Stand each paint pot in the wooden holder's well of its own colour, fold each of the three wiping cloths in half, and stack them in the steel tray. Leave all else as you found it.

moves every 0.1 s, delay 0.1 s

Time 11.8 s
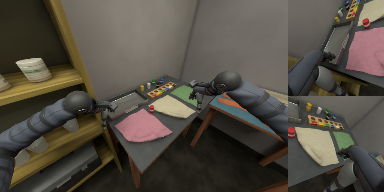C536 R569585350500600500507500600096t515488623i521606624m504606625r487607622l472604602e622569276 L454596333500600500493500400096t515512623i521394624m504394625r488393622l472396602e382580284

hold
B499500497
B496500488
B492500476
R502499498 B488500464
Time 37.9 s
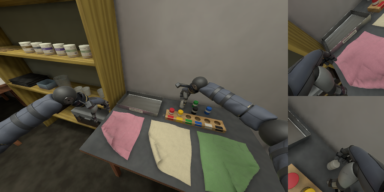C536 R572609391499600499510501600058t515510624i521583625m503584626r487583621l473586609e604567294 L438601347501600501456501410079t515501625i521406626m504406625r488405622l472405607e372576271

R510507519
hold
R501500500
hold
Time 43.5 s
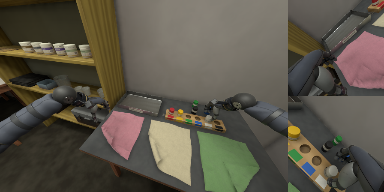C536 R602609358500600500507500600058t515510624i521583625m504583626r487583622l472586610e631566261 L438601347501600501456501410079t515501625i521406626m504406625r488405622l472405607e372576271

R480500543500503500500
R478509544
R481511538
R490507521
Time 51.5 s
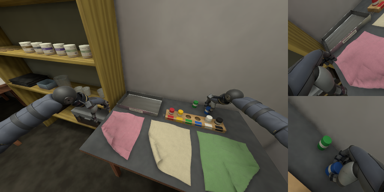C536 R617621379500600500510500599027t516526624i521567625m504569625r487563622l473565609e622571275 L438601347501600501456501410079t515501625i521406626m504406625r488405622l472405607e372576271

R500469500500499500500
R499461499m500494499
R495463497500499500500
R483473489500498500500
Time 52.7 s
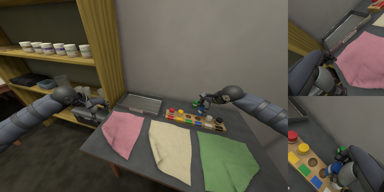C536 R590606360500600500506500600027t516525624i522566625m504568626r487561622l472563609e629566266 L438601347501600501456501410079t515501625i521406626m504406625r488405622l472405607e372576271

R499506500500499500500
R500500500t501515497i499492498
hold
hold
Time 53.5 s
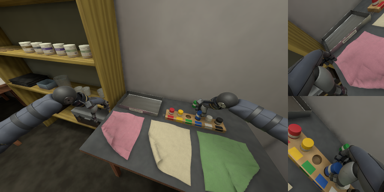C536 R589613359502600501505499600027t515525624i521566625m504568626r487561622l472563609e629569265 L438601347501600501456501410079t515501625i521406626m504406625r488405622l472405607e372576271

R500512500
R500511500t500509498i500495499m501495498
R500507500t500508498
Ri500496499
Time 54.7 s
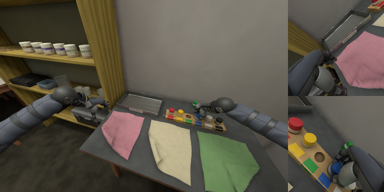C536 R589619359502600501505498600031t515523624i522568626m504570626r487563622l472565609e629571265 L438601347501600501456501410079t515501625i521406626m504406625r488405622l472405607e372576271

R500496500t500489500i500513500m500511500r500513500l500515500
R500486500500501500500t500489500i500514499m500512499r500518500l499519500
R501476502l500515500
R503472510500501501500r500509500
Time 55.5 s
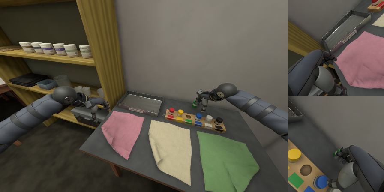C536 R593606372501600500508500600059t515510624i522584625m504584625r487584622l472586609e625567272 L438601347501600501456501410079t515501625i521406626m504406625r488405622l472405607e372576271

R515505551
R514508546500501500500
R512510540
R508507524
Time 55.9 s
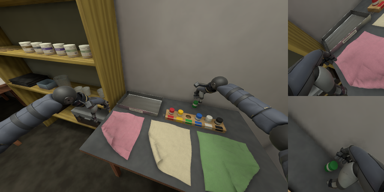C536 R599610394499600499510501600058t515510624i522584625m504584625r487584622l473586609e608567292 L438601347501600501456501410079t515501625i521406626m504406625r488405622l472405607e372576271

hold
hold
hold
R500501500
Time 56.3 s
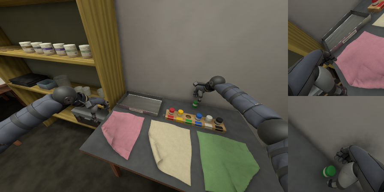C536 R600610397500600500510500599058t515510624i522584625m504583625r487584622l473586609e606567293 L438601347501600501456501410079t515501625i521406626m504406625r488405622l472405607e372576271

hold
R499501500
R499501500
hold
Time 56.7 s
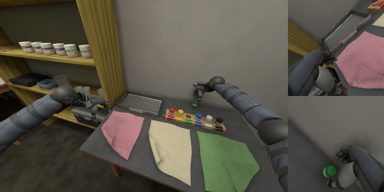C536 R600611397500600500510500599058t515510624i522584625m504583625r487584622l473586609e606567293 L438601347501600501456501410079t515501625i521406626m504406625r488405622l472405607e372576271

hold
R501510501t500505500i499495500m500496500r500496500l500497500
R502520501t500512500i499487500m500488500r500488500l500489500
R502525500t500512500m500488500
R500523500t500511500i500488500m500488500r500487499l500490500
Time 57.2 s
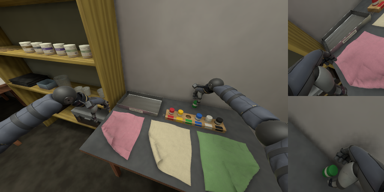C536 R600617397500600500510500599044t515517625i521576625m504576625r487577622l473579610e605570293 L438601347501600501456501410079t515501625i521406626m504406625r488405622l472405607e372576271

R500513500t500509500i500496500m500495500r500494499l500491500
R500504500t500503500i500496500m500495500r500494500l500496500
Rt500501499i501500500m500499499r500495500l500494500
Rt500507498i500497499m500497499
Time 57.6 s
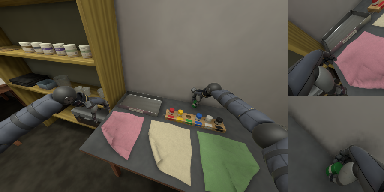C536 R600622397500600500510500599030t515524625i521568625m504569626r487568621l472570610e605572293 L438601347501600501456501410079t515501625i521406626m504406625r488405622l472405607e372576271

Rt501515496i500494498m500496498
Rt501516496i499493499m500495499
Rt501515496i500493498m500493498r500499500l500499499
Ri500492498
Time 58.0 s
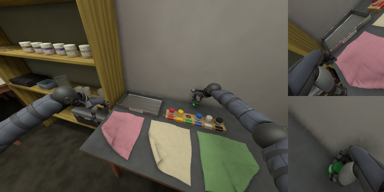C536 R600622397500600500510500599027t516526624i521567625m504569625r487564621l472566610e605572293 L438601347501600501456501410079t515501625i521406626m504406625r488405622l472405607e372576271

R501499499t500511497i500493498r500498500l500499500
Rt500509498i499495499m501494498r500499500
hold
hold
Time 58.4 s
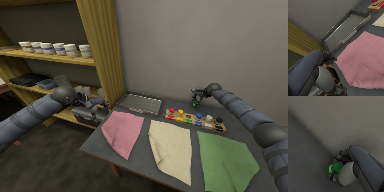C536 R601622397500600500510500599027t516526624i521566625m503569625r487562621l472565609e605572293 L438601347501600501456501410079t515501625i521406626m504406625r488405622l472405607e372576271

R499482500i500495499
R497467497500499500500
R489468485500498500500t499511498
R479478472500498500500i500494499
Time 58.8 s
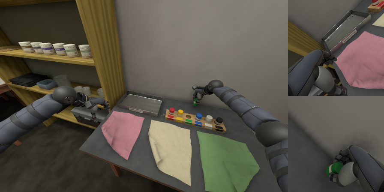C536 R600614396500600500509500600027t516526624i521566625m504569625r487562621l472565609e606569292 L438601347501600501456501410079t515501625i521406626m504406625r488405622l472405607e372576271

R472489463500498500500t500514496m500493498
R467497458t501515496i500493498
R465502456499498500500
R466503457t501516496i499492498m501491498r500499500l500498500
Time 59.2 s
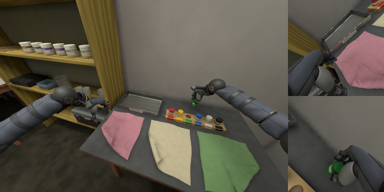C536 R587608379500600501507499600026t515526624i521566625m504569625r487562621l472565609e619568280 L438601347501600501456501410079t515501625i521406626m504406625r488405622l472405607e372576271

R471507463
R478509472
R487507484
hold
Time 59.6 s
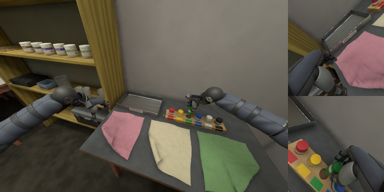C536 R576611364500600500506500600026t515526624i521566625m504569626r487561621l472563609e623570275 L438601347501600501456501410079t515501625i521406626m504406625r488405622l472405607e372576271

Rt501515496
hold
R500500500t501514497i500493498
R500505500
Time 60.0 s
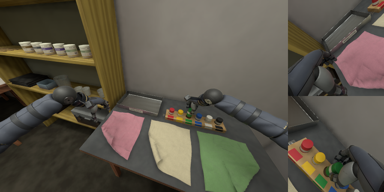C536 R575612364500600500505500600026t515526624i521566625m504569626r487561621l472563609e623570275 L438601347501600501456501410079t515501625i521406626m504406625r488405622l472405607e372576271

R500510500
R500513500
R500513499t500513497i499494499
R500513499m500492497
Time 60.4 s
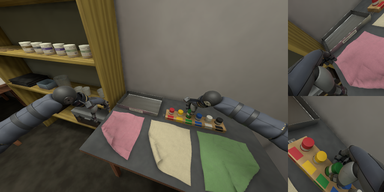C536 R575616364500600500505500600026t515526624i522566625m504568626r487561621l472563609e623572275 L438601347501600501456501410079t515501625i521406626m504406625r488405622l472405607e372576271

R500511500t500512497i499495499
R500507500m500493497
Rt500511498
hold
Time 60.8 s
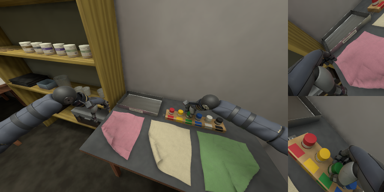C536 R575620364500600500505500600027t515525624i521565625m504568625r487561621l472563609e623573275 L438601347501600501456501410079t515501625i521406626m504406625r488405622l472405607e372576271

Rt500512497
Rt500509498i500496499m500495499
Rt500503500i500499500m500498500
R500500500t500499500i500501500m500501500r500501500l500501500 L500499500
R500499500t500498500i500502500m500502500r500503500l500503500 L500498500
Rt500497500i500504500m500503500r500504500l500504500
R500499500t500496500i500505500m500504500r500505500l500505500 L501498500
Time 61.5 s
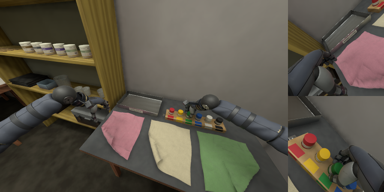C536 R575620364500600500505500600031t515523625i521568625m503570626r487564621l472565609e622573275 L438600347501600501456501410079t515501625i521406626m504406625r488405622l472405607e372576271

R500496500t500489500i500512500m500511500r500513500l499515500 L503499500
R500486500500501500500t500483500i500519500m500518500r500520501l498524499 L514502503501502500500
R499477499500502500500t500480500i500522500m501520500r500525500l500523498 L527505506502504499500
R496472496500503500500i500515500r500518500l502513498 L534505507503505498500
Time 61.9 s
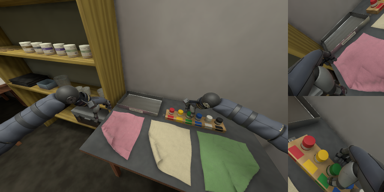C536 R575615364500600500506500600059t515510625i521583626m503584626r487580622l471585610e623572275 L442601348501600502454502411079t515501625i521406626m504406625r488405622l472405607e374577273

R490473491500504500500r500511499 L534504507503505498500
R477483480500504500500l501503499 L533503506503505498500
R465494471500504500500 L533503506503505498500
R460499467500505500500 L533503507503505498500
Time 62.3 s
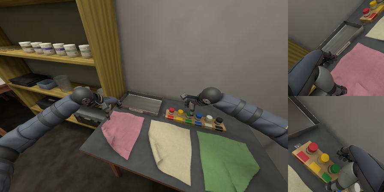C536 R565606356500600500513500599080t515499625i521594626m504594626r487595621l473595607e622569277 L459603352504600506446508416079t515501625i521406626m504406625r488405622l472405607e383585284

R460501467500505500500 L533503507503505498500
R461501467500505500500 L534503507502505498500
R460501467499504500500 L534503507503504498500
R460500467499504500500 L533503506503504498500
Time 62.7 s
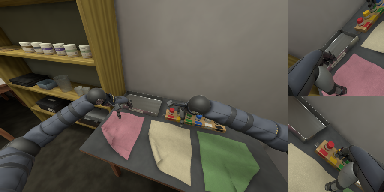C536 R548606341500600501521499598080t515499625i521594626m504594626r487595621l473595607e616571283 L474604355508599510441512420079t515501625i521406626m504406625r488405622l472405607e393589292

R460500467500505500500 L533503506503505498500
R460500467500505500500e473493527 L533503507503505498500
R463501470499504500500e470480528 L531503507503505498500
R478500482e482484517 L518502503
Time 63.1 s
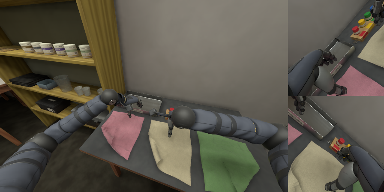C536 R530606326500600501528499596080t515499625i521594626m504594626r487595621l473595607e604568295 L489606358511599513435517426079t515501625i521406626m504406625r488405622l472405607e403592298

R493500494e494494505 L505500501
hold
hold
R501500500 L501500500 B500500502
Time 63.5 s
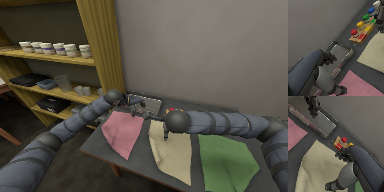C536 R529607325500600500528499596080t515499625i521594626m504594626r487595621l473595607e602566296 L491606359512598513435518426079t515501625i521406626m504406625r488405622l472405607e404593298

L500500500 B500500512
B500500529
B500500545
R497500500 L497500500 B500500554
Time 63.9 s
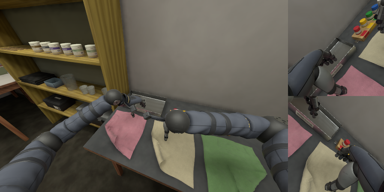C536 R529607325500600500528500596080t515499625i521594626m504594626r487595621l473595607e603566294 L491606359512598513435518426079t515501625i521406626m504406625r488405622l472405607e405593300

B500500555
B500500546
B500500529
hold
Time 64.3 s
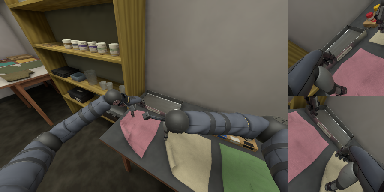C536 R529607325500600500528500596080t515499625i521594626m504594626r487595621l473595607e602566296 L491606359512598513435518426079t515501625i521406626m504406625r488405622l472405607e404593298

R503500500 L503500499
hold
hold
hold
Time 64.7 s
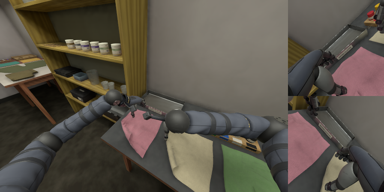C536 R529607325500600500528500596080t515499625i521594626m504594626r487595621l473595607e602566296 L491606359512598513435518426079t515501625i521406626m504406625r488405622l472405607e404593298

L498520501
L497539502
L497541502
L498533501
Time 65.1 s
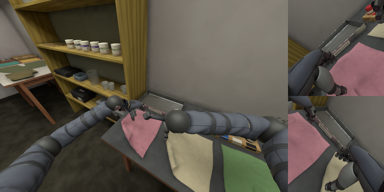C536 R529607325500600500528500596080t515499625i521594626m504594626r487595621l473595607e602566296 L490619359512598513435518426079t515501625i521406626m504406625r488405622l472405607e403598294

L499524500
L499517499
L497510498
L492505496
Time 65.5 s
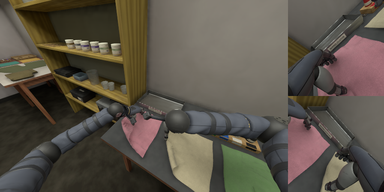C536 R529607325500600500528500596080t515499625i521594626m504594626r487595621l473595607e602566296 L489626359512598514435518426079t515500625i521406626m504406625r488405622l472405607e403601292

L482505492
L473505489t499505499
L469505486t498508499
L468505486t498510499
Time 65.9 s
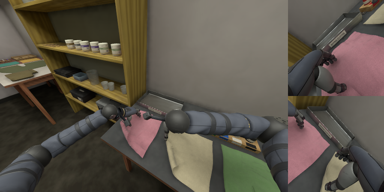C536 R529607325500600500528500596080t515499625i521594626m504594626r487595621l473595607e602566296 L480626355512598514435518426073t517494625i521406626m504406625r488405622l472405607e394599285

L469505486t498512499
L470505486t497513498
L469505486t497513498
L468505486t497513498
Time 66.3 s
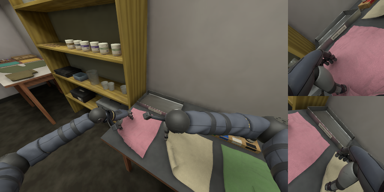C536 R529607325500600500528500596080t515499625i521594626m504594626r487595621l473595607e602566296 L469626350512598514435518426076t516497625i521406626m504406625r488405622l472405607e385596279

L469505486t497513498
L469506486t497512498
L468506486t497512498
R497501501 L469505486t496514497
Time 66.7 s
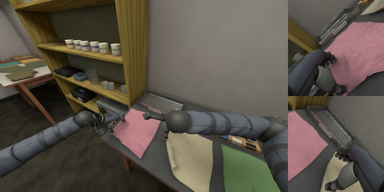C536 R529607325500600500528500596080t515499625i521594626m504594626r487595621l473595607e602566296 L456626344512598514435518426076t517497625i521406626m504406625r488405622l472405607e375589269

R489506506e491492507 L479497491
R481511510500501500500e482483513 L491489498t496514497
R478513513500502500500e477485515 L508485511498501501500t499504499
R479514513 L520488521496501504500t501493502e521515534
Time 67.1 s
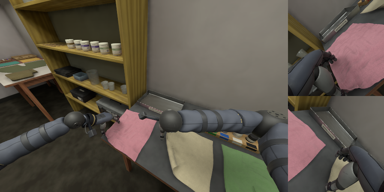C536 R524610328500600500529500596080t515499625i521594626m504594626r487595621l473595607e599563299 L450622342511599513435517426090t513511622i521406626m504406625r488405622l472405607e370581263

R479514513500501500500 L528492528495500505500t502490502e530517543
R479514512500502500500 L530495531495500505500t502491502
R478514512 L530497530494500505500
R479512511501501500500 L527497528495500505500t501498500
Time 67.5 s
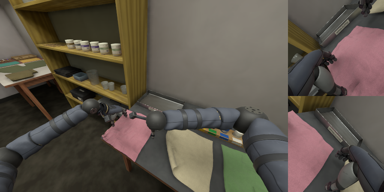C536 R514617333501600500531500595080t515499625i521594626m504594626r487595621l473595607e588563304 L462620354504600504434506425081t514502624i521406626m504406625r488405622l472405607e382589280

R488507507 L517497517497500503500
hold
R500500499
L500500499501500500500
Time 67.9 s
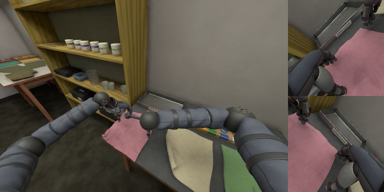C536 R509619336501600501532499595080t515499625i521594626m504594626r487595621l473595607e581565306 L468619360501600500434500425080t515501624i521406626m504406625r488405622l472405607e393590291

hold
R498501499 L497501499500499500500
R483505493500502500500e482495506 L481504491500496500500
R470510487500504500500e467498509 L467509485500493500500
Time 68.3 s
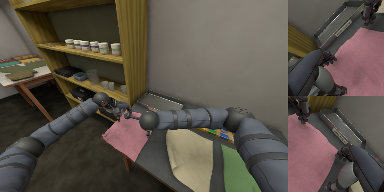C536 R506621334500600500533500594080t515499625i521594626m504594626r487595621l473595607e577565307 L464620358500600500436500424080t515501624i521406626m504406625r488405622l472405607e389590288

R475517489e473506506 L472517488500494500500
R489522495 L487524494
R499519500 L498520499
R502511501 L502511501
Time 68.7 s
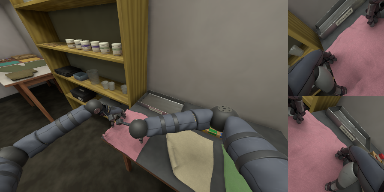C536 R500627331501600500535499594080t515499625i521594626m504594626r487595621l473595607e571567309 L457627355500600500440500420080t515501624i521406626m504406625r488405622l472405607e385590282

R500505499 L500506499
Rt500502500i500499500m499499500r500494500l500495502 Lm500497500
Rt500506501i500497501m500497500
Rt501509501i500495501m500496500
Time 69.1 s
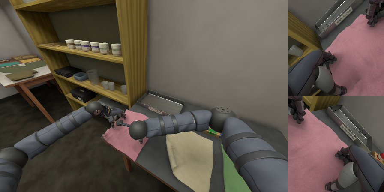C536 R500628332500600501535499594080t514499625i521594626m504595625r487592621l472593608e570568309 L457628355500600501440501420079t515500624i521406626m504407625r488405622l472405607e385591282

R501505500t501512501i500494500m500495500r500498500 L500505500t501495500i500502500m500504501r500504500l500504501
R501504500t501523500i500489500m500492500 L500504500i500503500m500506501r500505500l500504502
R501503501t502534498i499484500m500489500 L500503500t500494500r500505500l500502501
Rt502534497i499485500m500489500r500498500l500498500 Lt500494500i500504499r500505500l500508501
